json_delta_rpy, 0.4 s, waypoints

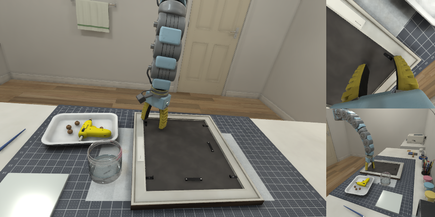R 574 -250 32, -5 -6 -100, -58 -81 7, 64. Base. Camera 1178 -310 436, -87 13 -48, 8 99 12

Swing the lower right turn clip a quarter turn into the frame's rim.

{"arm": {"position": {"x": -4.1, "y": 3.6, "z": -14.3}, "rotation": {"roll": -0.2, "pitch": -0.2, "yaw": -2.6}, "grip": 0.65}, "base": {"forward": 0.1, "left": 0.1, "turn_left": 0.0}}
